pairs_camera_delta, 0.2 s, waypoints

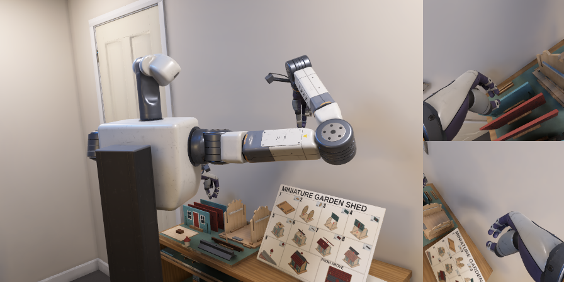R 320 -60 1293, 6 99 15, 38 -16 91, 14, tips 15 32 124, 23 61 126, 6 61 125, -10 40 66, -21 39 59. L 4 262 1723, 11 98 18, -73 20 -65, 10, tips 15 -34 124, 24 -59 126, 7 -60 125, -10 -40 66, -21 -39 60. Base. Camera 668, -7 -99 -15

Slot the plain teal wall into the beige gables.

R: position x=-1 y=+0 z=+0 grip=+1 thumb thumb_x=+0 thumb_y=+0 thumb_z=+0 index index_x=+0 index_y=+1 index_z=+0 middle middle_x=+0 middle_y=+1 middle_z=+0 ring ring_x=+0 ring_y=+0 ring_z=+0 little little_x=+0 little_y=+0 little_z=-1 | L: position x=+0 y=+10 z=+3 rotation rx=+0.1 ry=-1.2 rz=+0.3 grip=-1 thumb thumb_x=+0 thumb_y=+0 thumb_z=+0 index index_x=+0 index_y=+0 index_z=+0 middle middle_x=+0 middle_y=+0 middle_z=+0 ring ring_x=+0 ring_y=+0 ring_z=+0 little little_x=+1 little_y=+0 little_z=-1 | base forward=+0 left=+0 turn_left=+0.0
